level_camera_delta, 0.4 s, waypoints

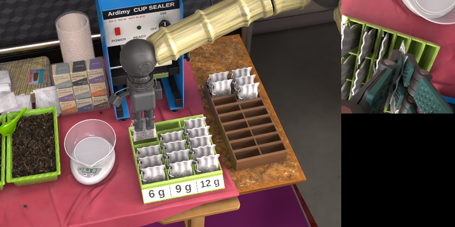R -94 1117 970, -1 100 1, -22 -1 98, 5. Base. Camera 1274, -2 74 67, 100 2 0

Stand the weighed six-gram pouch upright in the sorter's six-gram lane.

R500554500500500500499 B500500500
